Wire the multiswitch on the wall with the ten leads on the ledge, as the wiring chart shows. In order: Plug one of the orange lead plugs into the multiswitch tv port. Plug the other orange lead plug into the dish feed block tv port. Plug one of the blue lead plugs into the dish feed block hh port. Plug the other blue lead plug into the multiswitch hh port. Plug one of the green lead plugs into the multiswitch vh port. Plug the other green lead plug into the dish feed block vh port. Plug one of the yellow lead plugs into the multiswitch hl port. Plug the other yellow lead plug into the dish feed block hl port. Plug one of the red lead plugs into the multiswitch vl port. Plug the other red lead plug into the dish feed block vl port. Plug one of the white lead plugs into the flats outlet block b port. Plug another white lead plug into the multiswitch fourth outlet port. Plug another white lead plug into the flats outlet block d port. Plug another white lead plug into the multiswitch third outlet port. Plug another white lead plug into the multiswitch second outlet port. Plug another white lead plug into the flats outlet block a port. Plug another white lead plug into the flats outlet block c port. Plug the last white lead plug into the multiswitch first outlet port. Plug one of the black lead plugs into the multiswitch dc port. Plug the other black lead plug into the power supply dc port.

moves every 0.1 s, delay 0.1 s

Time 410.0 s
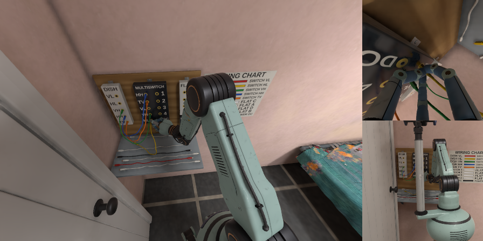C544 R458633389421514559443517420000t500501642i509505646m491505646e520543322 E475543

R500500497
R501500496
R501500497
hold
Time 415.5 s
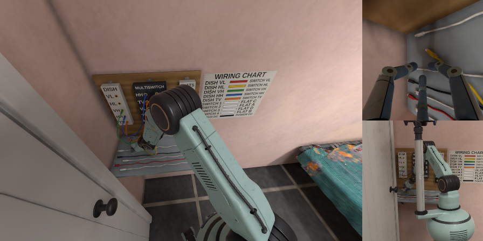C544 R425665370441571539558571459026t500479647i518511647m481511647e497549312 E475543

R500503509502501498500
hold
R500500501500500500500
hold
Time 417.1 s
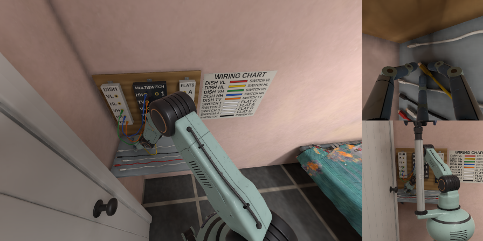C544 R425671375442570541558572460026t500479647i518511647m481511647e495554315 E475543

Rt500506500i495497500m505497500
R500501500
R500502500t500506500
Rt500506500i495497500m505497500
Rt500506500i495497500m505497500
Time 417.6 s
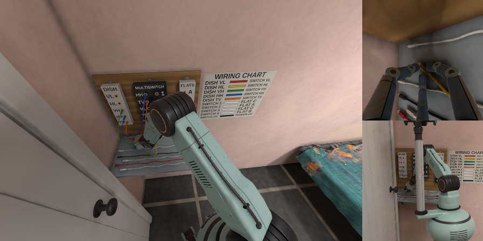C544 R425671375442570541558572460015t500485647i514508647m486508647e495554315 E475543

Rt500506500i495497500m505497500
Rt500506499i499499499m501500499
Rt500506500i499500499
Rt500503498i493497496m507497496
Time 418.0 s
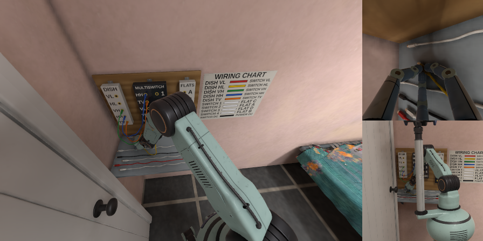C544 R425671375442570541558572460007t500493647i512506647m488506647e495554315 E475543

Rt500511493i481490489m520490489
Rt500520485i469483477m531483477
Rt500525480i464481467m535481467
hold
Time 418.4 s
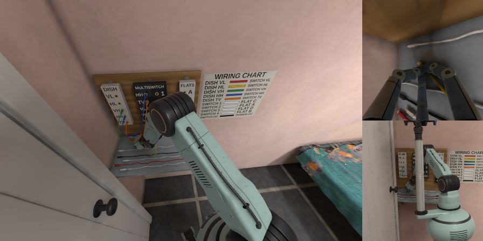C544 R425671375442570541558572460000t500497644i509502646m491502645e495554315 E475543

hold
R500496500t500522483
R500492499
R501488493499500501500
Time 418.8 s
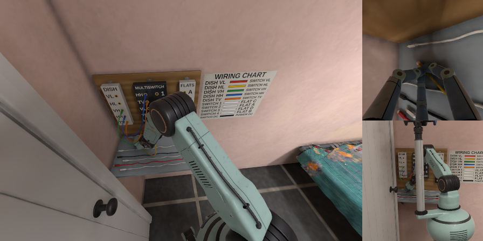C544 R425670375442570541557572460000t500498643i509502646m491501645e496553314 E475543

R502486484498500503500m535484468
R503489471497500505500
R505493458495500507500
R507494450493501508500
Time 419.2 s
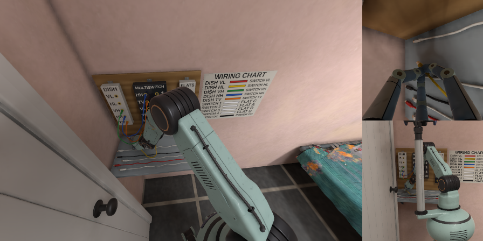C544 R426665365438568539553573458000t500498643i509502646m490501645e497546310 E475543

R509493448492501508500
R511490450492501507500
R512485452492501505500
R512477454491502504500
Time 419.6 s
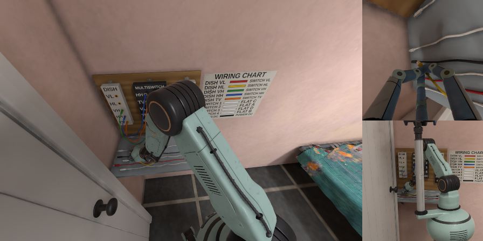C544 R430661343431565533544574448000t500498643i509503646m490501645e499538302 E475543

R511470459491502503500
R507462466491503501500
R503457474492504500500
R499451481493505499500
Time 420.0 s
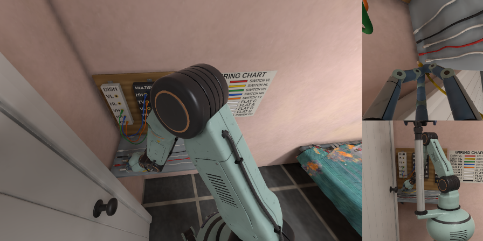C544 R434647327430566529539568438000t500498643i509503646m490501645e510524288 E475543

R495448489494506499500
R492447498495507499500
R491449505496508498500
R490449513497509497500
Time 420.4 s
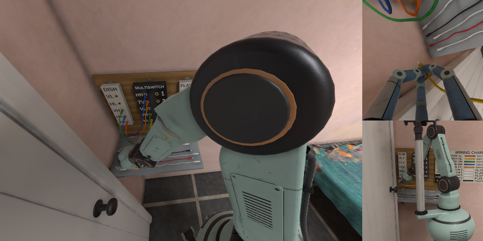C544 R431624323434569530533562429000t500498643i508504646m490500645e524514276 E475543

R490452519498510497500
R490455527500512498500t500498504i501501501m500505502
R490458533501514498500t500502499i489494494m512499495
R492469530501512498500t500513490i476487481m525490482
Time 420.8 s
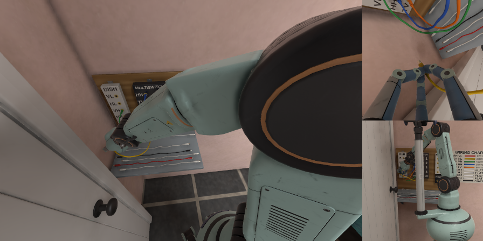C544 R427604333442572538523559423000t500497645i509504646m490503646e528512273 E475543

R496486516t500526479i463480465m537481465
R499497505m535481466
Rt500524482i466480467m534481468
Rt500520485i470482473m530483473
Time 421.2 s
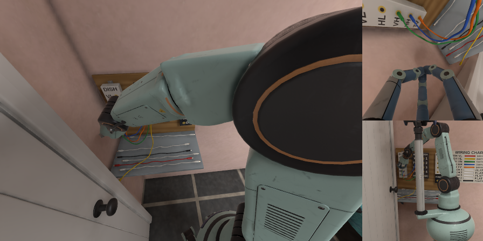C544 R426598339447573543518559421000t500498643i506505645m493504645e527513273 E475543

Rt500497503i499498502m501500502
Ri500499502
Rt500497502i499499501
Rt500498499i497499498m503500498
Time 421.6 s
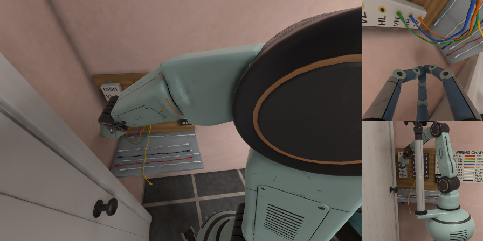C544 R426598339446573543518559422001t500495646i508505648m491504648e527513273 E475543

Rt500501498i494497496m506498496
hold
hold
hold
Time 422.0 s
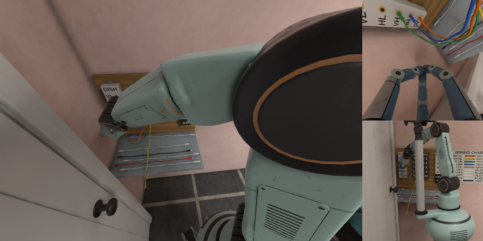C544 R426598339446573543518559422000t500494645i507504647m492504647e527513273 E475543

hold
hold
hold
R499495504500502500500
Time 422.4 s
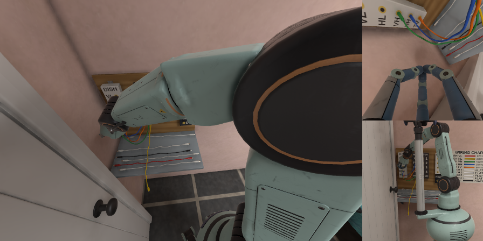C544 R426598339446573543518559422000t500494645i507504647m492504647e527513273 E475543

R497489510500504499500i495498498
R495481521501507498500
R492476533503511498500
R490477543503515497500
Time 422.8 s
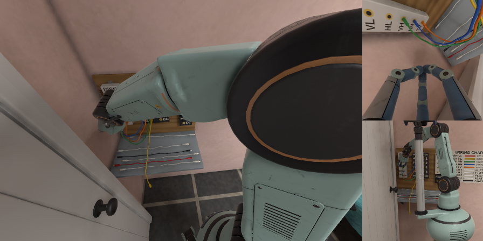C544 R424592346451573548512560421000t500494645i507504647m492504647e524514275 E475543

R489483548503516497500
R489496547504515497500
R490509545503514497500
R492519537502511498500
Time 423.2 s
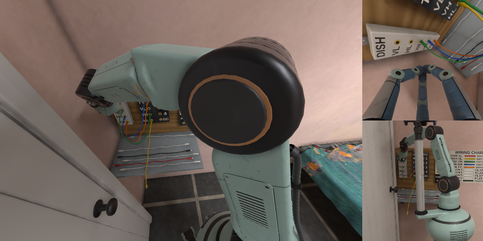C544 R420588366467573560498563422000t500494645i507504647m492504647e511521284 E475543

R494523529502507499500
R497517519
R499507510
R500502504500500500500
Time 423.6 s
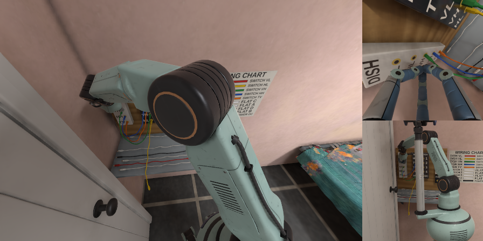C544 R419595377474573563492564423000t500494645i507504647m492504647e505527289 E475543

hold
hold
hold
hold
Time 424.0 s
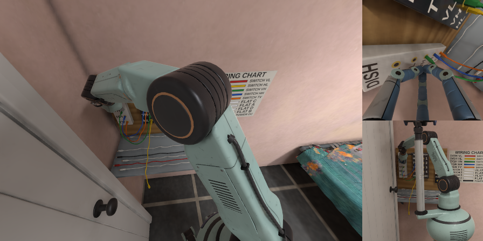C544 R418595377474573563493564423000t500494645i507504647m492504647e505527290 E475543

hold
Rt500501499
hold
hold
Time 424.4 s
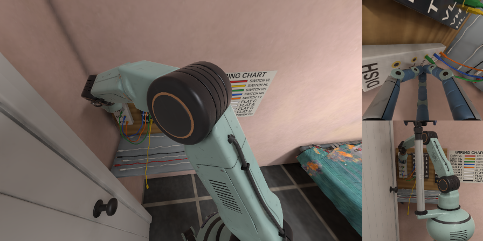C544 R418595377474573563493564423000t500494645i507504647m492504647e505527290 E475543

Ri496499497
hold
hold
hold
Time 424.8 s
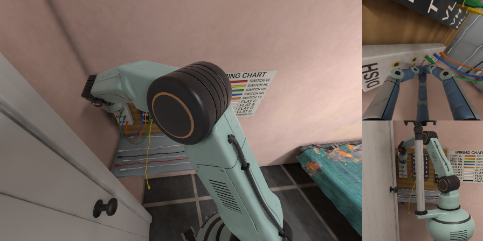C544 R418595377474573563493564423000t500494645i507505647m493504646e505527290 E475543

hold
hold
Ri495498498
hold
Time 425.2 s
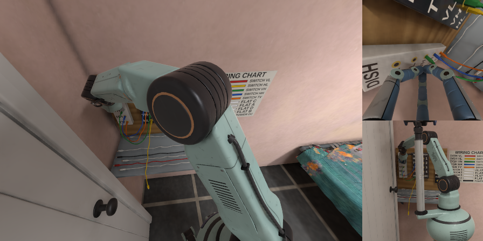C544 R418595377474573563493564423000t500494645i507505646m493504646e505527290 E475543

hold
R501498497501499499500t500501500i497499498m503499498
R502497492501497497500t500494501i502502500m498502500
R503497483502493495500t500487501i509506500m491506500
